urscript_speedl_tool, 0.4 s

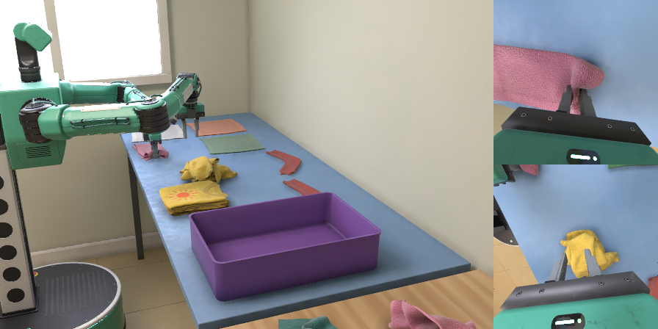R -231 586 1970, 0 100 0, 95 0 32, 35. L -413 725 2141, -5 99 15, 32 16 -93, 16. Base. Camera 740, -1 34 94, 100 2 0

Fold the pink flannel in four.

speedl(in_tool([0.000, 0.000, 0.000, 0.00, 0.00, 0.00]), a=5) # right
rq_move(174) # right
speedl(in_tool([0.001, -0.013, 0.001, 0.03, -0.01, 0.01]), a=5) # left
rq_move(243) # left
set_base([0.000, 0.000, 0.000])
